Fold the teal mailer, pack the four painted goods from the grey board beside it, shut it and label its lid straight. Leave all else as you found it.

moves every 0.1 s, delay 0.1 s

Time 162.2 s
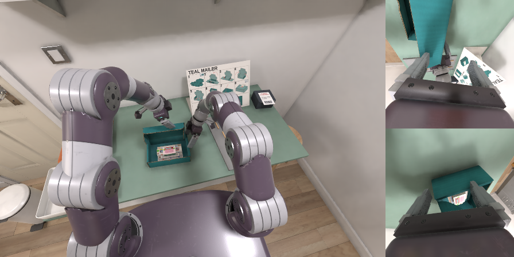C554 R492697369463589473520479404094e524596338 L474649373530591529479476595094e451551305 E490554

L503511484497501503500
L504514482496501503500
L505515481495501504500
L504516481496501504500
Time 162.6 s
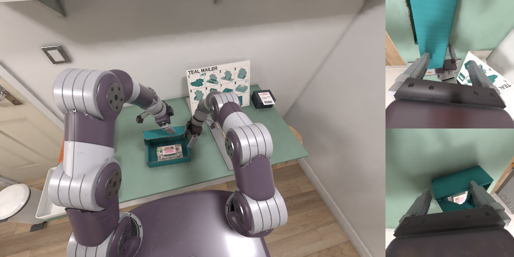C554 R492697369463589473520479404094e524596338 L475654367526593525481480596094e453552305 E490554

L504517482496500504500
L503518484496500504500
L503518485497500503500
L503519485497500503500
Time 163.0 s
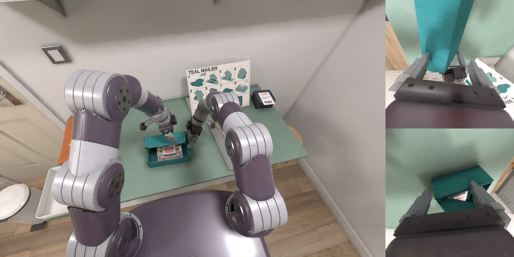C554 R492697369463589473520479404094e524596338 L476662360520596519483485597094e457553306 E490554

L503520485497500504500
L503520487497500504500
L503521490496500504500
L502523494497500503490
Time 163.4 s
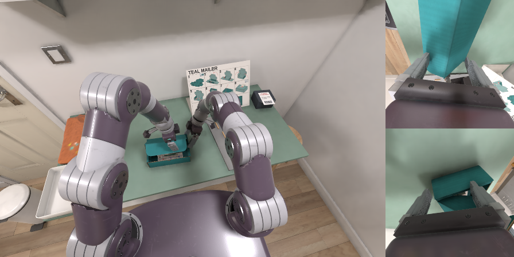C554 R492697369463589473520479404094e524596339 L478671353514598514484488598094e460557308 E490554

L500523501499500502500
L499522506500500501491
L499521507
L499520507501500500507
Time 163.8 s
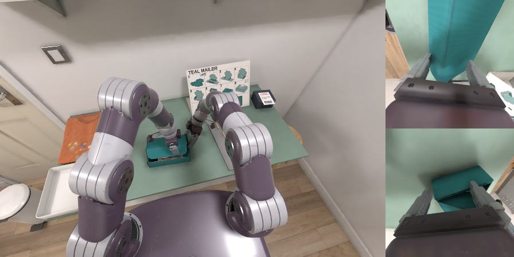C554 R492697369463589473520479404094e524596339 L478681353510599510484492598085e463564314 E490554

L499518504
L499516501501500500500
L500508495
L501500490500500501500
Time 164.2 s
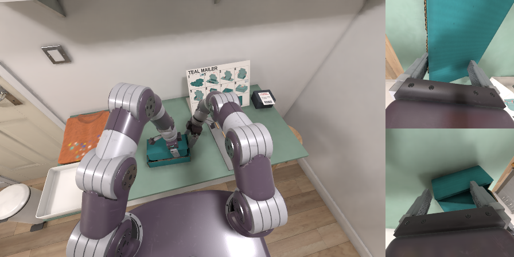C554 R492697369463589473520479404094e524596339 L478689354511599510484492598093e463571318 E490554

L502500484
L503502480498500501500
L502507484
L501511490
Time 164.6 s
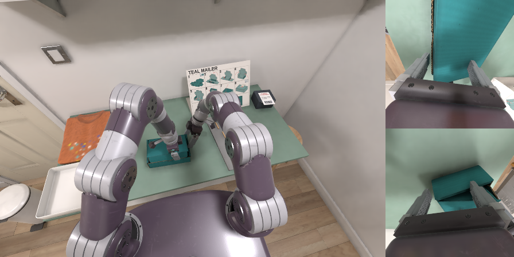C554 R492697369463589472520479404094e525596338 L478689350509599511484490598093e465569316 E490554

L500511494
L500508497
L500506497
L500504498
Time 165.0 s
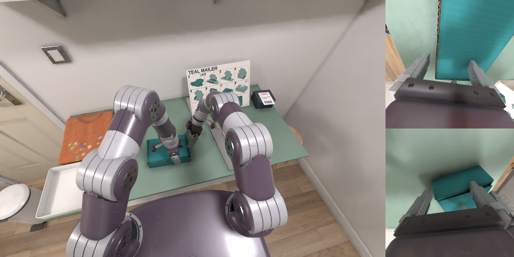C554 R492697369463589473520479404094e524596338 L479693348509599510484492598093e466572317 E490554

hold
L500501499
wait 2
R502501499 L500496499
R504495500 L499491499
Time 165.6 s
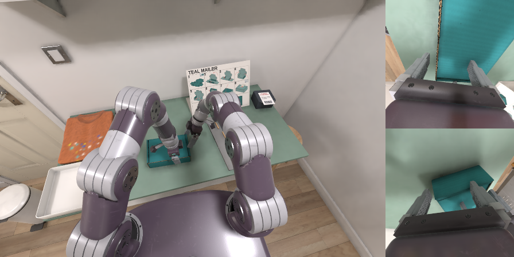C554 R492697369463589473520479404094e524596339 L479694348509599510484492598092e466573318 E490554

R505487499503500499500 L497485500499500500500
R508479497503500498500 L493481498
R513476491505500493500 L483480498498500502500
R519475486508500489500 L474479499497500503500
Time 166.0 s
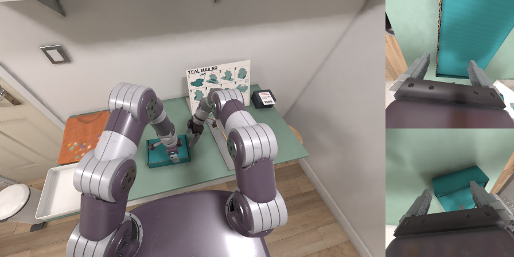C554 R494692368464590476520482404094e526590335 L477689347509599508484493598092e464568315 E490554

R525471482510500485500 L468478500497500503500
R528468479511500483500 L465477499496500504500
R526469480510500483500 L467478499496500504500
R523473483508500485500 L471480500497500504500
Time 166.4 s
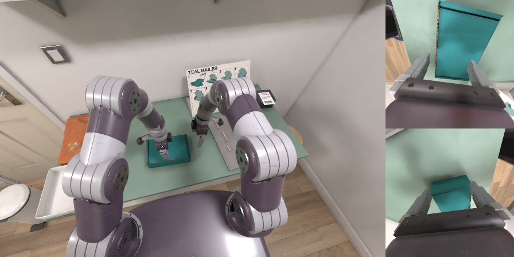C554 R505680361483598490517493402094e526570323 L464679347504600504484497599092e456561312 E490554

R517481488506500489500 L479486500498500503500
R511489493503500493500 L487492500499500502500
R505495496501500497500 L494496500
R501498498
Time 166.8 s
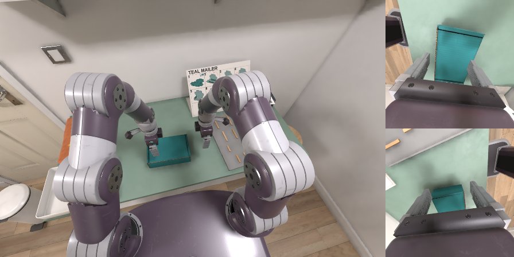C554 R512671356499600500516500401094e526560314 L454673347501600501484500599092e451557310 E490554

hold
hold
hold
hold
B499499503
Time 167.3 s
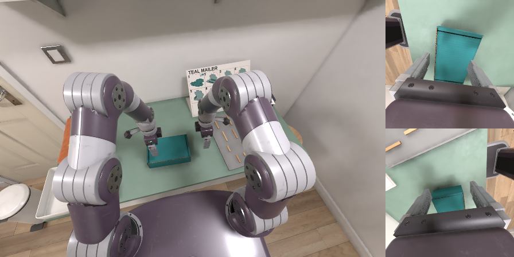C554 R512671356499600500516500401094e526560313 L454672347500600500484500599092e451557310 E490554

B498494512
B495487525
L501499499 B493481537
B491476548
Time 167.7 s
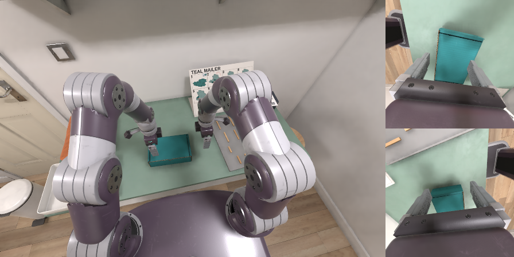C554 R513671356500600500516500401094e527560313 L455673347500600500484500599092e452557309 E490554

B489471558
B488466565
B487464570
B487463574
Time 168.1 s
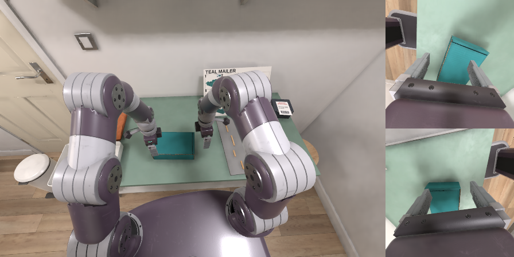C554 R513671356500600500516500401094e527560314 L454673347500600500484500599092e451557310 E490554

B487462575
B487463572
B487465568
B489469561
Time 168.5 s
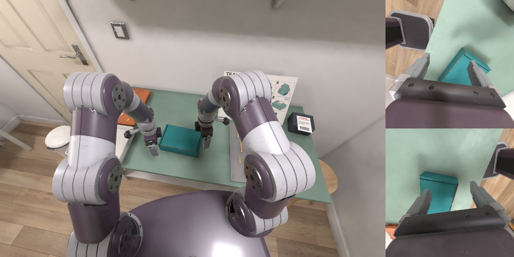C554 R512671356500600500516500401094e526560314 L454673348500600500484500599092e451557310 E490554

B490473553
B492478542
B494485530
B497492518
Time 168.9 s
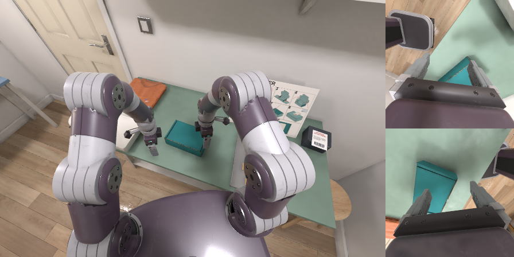C554 R512671356499600500516500401094e526560314 L454673348500600500484500599092e450557310 E490554

hold
hold
hold
hold
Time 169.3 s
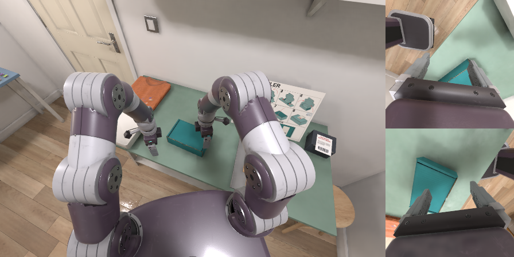C554 R512671356499600500516500401094e526560314 L454673347500600500484500599092e451557310 E490554

hold
R507499498501501500462
R516499497502502500500
R529499494504503500500
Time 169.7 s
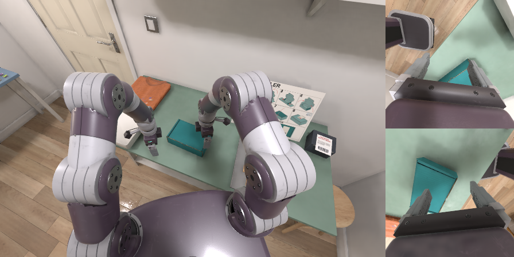C554 R514671356499600501515501401086e527560313 L454673347500600500484500599092e451557310 E490554

R541499492506505501500
R548498491508506500500
R551498490509506499500
R551499490509506498500
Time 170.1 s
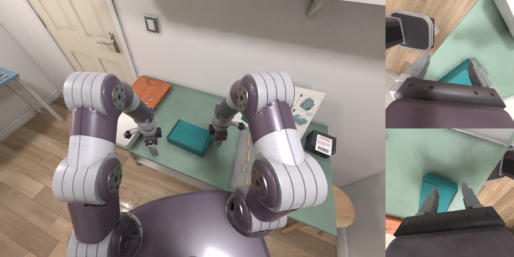C554 R530671353499600510508510401056e536556308 L454673347500600500484500599092e451557310 E490554

R551499490508506497500
R551498491508507496500
R552498491508507495500
R553499490508507494500
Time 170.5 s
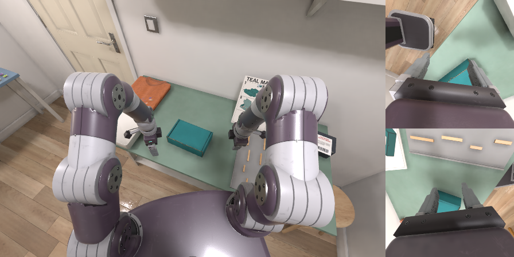C554 R552670350503597522499522403056e545554302 L454673347500600500484500599092e451557310 E490554

R553499490507508493500
R554499489507509493500
R557498489506509493500e522502495 Le500501500
R558497488505509492500e525500500 Le500501499
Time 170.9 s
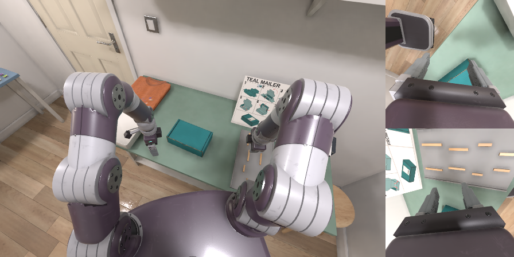C554 R574670346514594532490534406056e553555299 L454673348500600500484500599092e451557310 E490554

R557497488505509492500e525502499
R556498488505510493500
R554499489506509494500
R553498489507508495500
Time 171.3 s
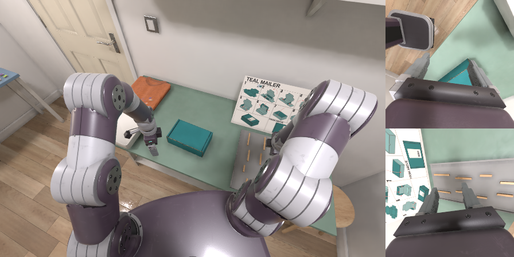C554 R597670342527589536481542411056e564556298 L454673348500600500484500599092e450557310 E490554

R553497490508507497500
R553498491510506499500
R552498491512505500500
R552498490513504500500
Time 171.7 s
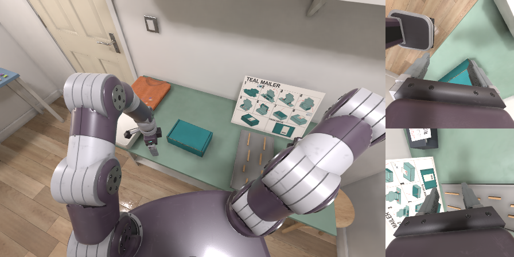C554 R621670339534583544474553419056e578559295 L454673348500600500484500599092e450557310 E490554

R552497490513503501500
R552497491514502501500
R551498491513502500500
R548498490511503499500
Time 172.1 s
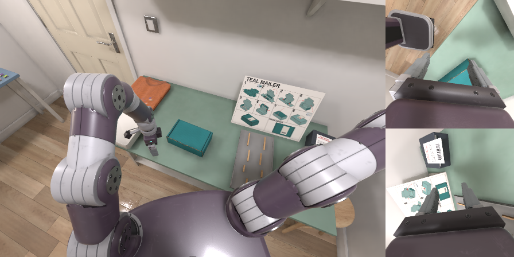C554 R643669335534574558470567432056e594565289 L454673348500600500484500599092e450557310 E490554

R545498491509505499500
R533498493506505499500
R521498495503503498500
R510498497
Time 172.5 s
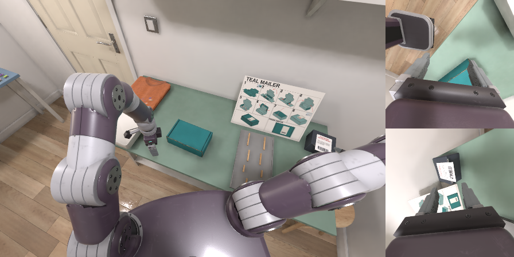C554 R662669332538566565467575443056e603573284 L453673348500600500484500599092e450557310 E490554

hold
hold
hold
hold
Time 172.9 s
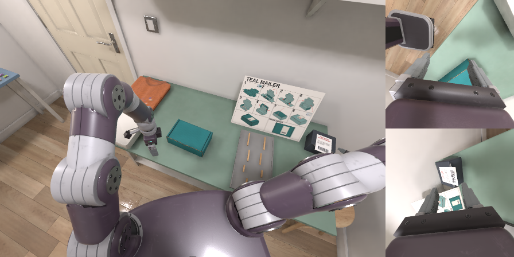C554 R665669331539565566467576444056e604574283 L453673348500600500484500599092e450557310 E490554

hold
R499498500
R498498500
hold
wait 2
